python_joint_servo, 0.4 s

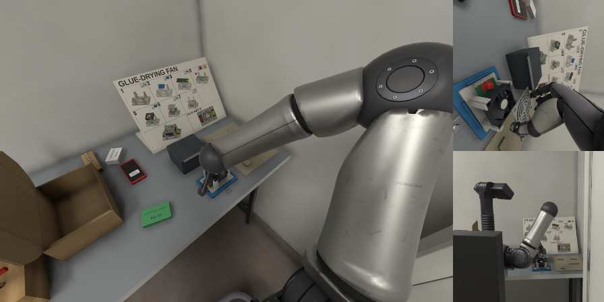R joints 158 28 19 129 -115 -47 70, 478 -191 88, 14 -51 -85, 97 25 1, 36, tips 12 10 105, 13 79 106, 5 37 56, -9 35 50. Torso joints 636. Base. Head -27 44. Camera 123 -39 513, 64 -33 -70, -46 -89 0
arm.servo_j([2.750, 0.483, 0.333, 2.259, -1.999, -0.825, 1.216])
arm.gripper.move(0.036)
arm.move_thumb(0.012, 0.010, 0.105)
arm.move_index(0.013, 0.079, 0.106)
arm.move_middle(0.005, 0.037, 0.056)
arm.move_ring(-0.009, 0.035, 0.050)
torso.move(0.636)
base.move(0.000, 0.000, 0.000)
head.move(-0.477, 0.770)

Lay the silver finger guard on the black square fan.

arm.servo_j([2.705, 0.464, 0.358, 2.317, -2.068, -0.861, 1.330])
arm.gripper.move(0.021)
arm.move_thumb(0.013, 0.014, 0.105)
arm.move_index(0.013, 0.075, 0.106)
